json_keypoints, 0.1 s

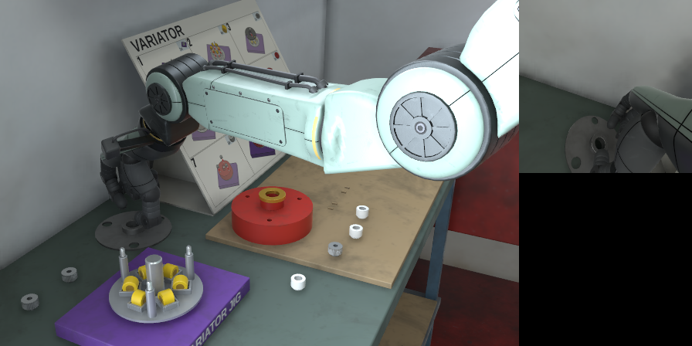R 788 -154 825, 2 -1 -100, 93 -36 2, 23, tips 22 27 129, 22 86 130, 8 52 89, -13 49 80. Camera 238 451 1278, 44 -79 -43, -88 -48 0
{"arm": {"points": [785.8, -153.5, 944.6, 768.0, -146.5, 824.2, 808.0, -162.1, 825.1], "thumb": [22.1, 26.9, 129.1], "index": [22.3, 85.7, 130.3], "middle": [8.2, 52.3, 89.4], "ring": [-13.5, 48.6, 79.6]}}

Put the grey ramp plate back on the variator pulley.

{"arm": {"points": [785.9, -153.5, 940.9, 767.9, -146.5, 820.5, 808.2, -162.2, 821.3], "thumb": [22.2, 27.0, 129.1], "index": [21.7, 86.4, 129.9], "middle": [8.2, 52.6, 89.7], "ring": [-13.5, 48.6, 80.3]}}
